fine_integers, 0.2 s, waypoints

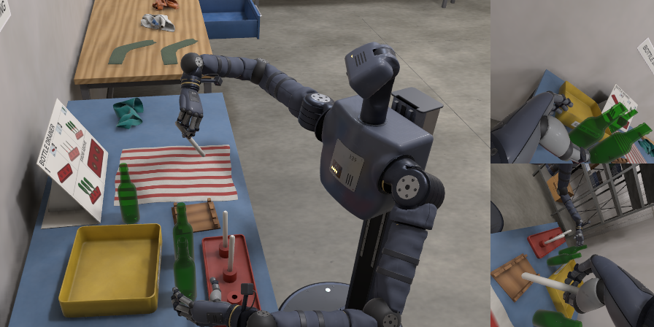R 456 -388 306, 42 2 -91, 6 100 5, 9, tips 15 33 124, 24 58 125, 6 57 125, -10 43 56, -22 42 51. L 632 67 137, -10 -97 -20, -99 10 1, 86, tips 15 4 124, 21 -98 125, 4 -97 125, -12 -98 122, -28 -98 106. Base. Camera 950 889 1163, -40 -71 -58, -88 47 2
45586,-38795,30556,1021,27086,522,939,1524,3281,12424,2416,5779,12526,648,5661,12502,-1046,4328,5561,-2209,4174,5067,63225,6732,13664,12812,-14016,10256,8625,1526,381,12430,2097,-9761,12538,407,-9727,12524,-1244,-9812,12157,-2816,-9811,10555,0,0,0

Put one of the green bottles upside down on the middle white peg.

44817,-39271,36213,284,24745,462,0,1676,4532,12024,2219,5131,12326,549,5063,12203,-1021,4271,5563,-2157,4148,5084,63457,5368,11445,11590,-12806,11146,8625,1539,416,12424,2096,-9689,12500,407,-9688,12525,-1243,-9809,12161,-2815,-9816,10553,-3,1,1
